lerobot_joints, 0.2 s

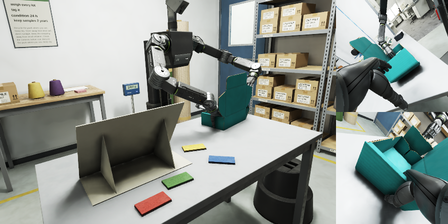R joints 44 44 -80 85 91 -39 -58, 440 -145 814, 0 -2 -100, 14 99 -2, 8, tips 14 28 104, 17 47 104, 4 49 104, -10 46 101, -23 48 92. L joints 52 51 -68 74 122 -69 -92, 491 227 946, -2 -22 -97, 10 97 -23, 81, tips 13 11 103, 18 -89 104, 3 -89 105, -11 -89 102, -23 -85 87. Torso joints 842. Base. Camera 959 -1264 1281, -59 75 -29, 80 60 -5
{"right_j1.pos": 43.6, "right_j2.pos": 44.1, "right_j3.pos": -80.3, "right_j4.pos": 84.5, "right_j5.pos": 90.9, "right_j6.pos": -39.4, "right_j7.pos": -58.1, "right_grip.pos": 9, "right_thumb_x.pos": 14.2, "right_thumb_y.pos": 28.1, "right_thumb_z.pos": 104.1, "right_index_x.pos": 17.3, "right_index_y.pos": 47.0, "right_index_z.pos": 103.8, "right_middle_x.pos": 3.8, "right_middle_y.pos": 49.5, "right_middle_z.pos": 104.0, "right_ring_x.pos": -10.5, "right_ring_y.pos": 46.2, "right_ring_z.pos": 101.4, "right_little_x.pos": -23.4, "right_little_y.pos": 47.9, "right_little_z.pos": 92.0, "left_j1.pos": 51.9, "left_j2.pos": 51.1, "left_j3.pos": -68.0, "left_j4.pos": 74.1, "left_j5.pos": 122.2, "left_j6.pos": -69.2, "left_j7.pos": -91.9, "left_grip.pos": 100, "left_thumb_x.pos": 12.9, "left_thumb_y.pos": 10.6, "left_thumb_z.pos": 103.2, "left_index_x.pos": 17.5, "left_index_y.pos": -89.3, "left_index_z.pos": 103.8, "left_middle_x.pos": 3.1, "left_middle_y.pos": -89.4, "left_middle_z.pos": 105.0, "left_ring_x.pos": -10.5, "left_ring_y.pos": -89.5, "left_ring_z.pos": 102.5, "left_little_x.pos": -23.3, "left_little_y.pos": -85.0, "left_little_z.pos": 87.3, "t1.pos": 842.3, "forward.pos": 0.0, "left.pos": 0.0, "turn_left.pos": 0.0}

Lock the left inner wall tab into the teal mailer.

{"right_j1.pos": 43.0, "right_j2.pos": 43.6, "right_j3.pos": -80.2, "right_j4.pos": 83.1, "right_j5.pos": 91.7, "right_j6.pos": -39.2, "right_j7.pos": -59.5, "right_grip.pos": 0, "right_thumb_x.pos": 13.8, "right_thumb_y.pos": 37.9, "right_thumb_z.pos": 101.0, "right_index_x.pos": 17.1, "right_index_y.pos": 44.8, "right_index_z.pos": 103.4, "right_middle_x.pos": 3.7, "right_middle_y.pos": 50.2, "right_middle_z.pos": 104.5, "right_ring_x.pos": -10.4, "right_ring_y.pos": 45.7, "right_ring_z.pos": 101.2, "right_little_x.pos": -22.9, "right_little_y.pos": 48.2, "right_little_z.pos": 92.0, "left_j1.pos": 52.1, "left_j2.pos": 50.2, "left_j3.pos": -68.3, "left_j4.pos": 74.3, "left_j5.pos": 122.0, "left_j6.pos": -68.7, "left_j7.pos": -91.2, "left_grip.pos": 100, "left_thumb_x.pos": 13.1, "left_thumb_y.pos": 9.9, "left_thumb_z.pos": 103.1, "left_index_x.pos": 17.6, "left_index_y.pos": -89.4, "left_index_z.pos": 104.1, "left_middle_x.pos": 3.1, "left_middle_y.pos": -89.6, "left_middle_z.pos": 105.0, "left_ring_x.pos": -10.5, "left_ring_y.pos": -89.7, "left_ring_z.pos": 102.4, "left_little_x.pos": -23.5, "left_little_y.pos": -87.2, "left_little_z.pos": 86.1, "t1.pos": 841.7, "forward.pos": -0.1, "left.pos": 0.0, "turn_left.pos": 0.0}
